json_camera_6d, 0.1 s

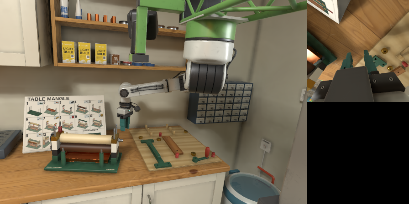R -165 148 1115, -6 97 24, 41 -19 89, 34. Base. Camera 1423, 6 -97 -23
{"arm": {"position": [-0.165, 0.148, 1.115], "rotation": [-0.910, -0.152, 0.387, 0.411, -0.195, 0.890], "gripper": 0.034}, "base": [0.000, 0.000, 0.000]}

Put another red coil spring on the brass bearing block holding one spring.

{"arm": {"position": [-0.117, 0.146, 1.144], "rotation": [-0.874, -0.166, 0.456, 0.481, -0.183, 0.857], "gripper": 0.034}, "base": [0.000, 0.000, 0.000]}
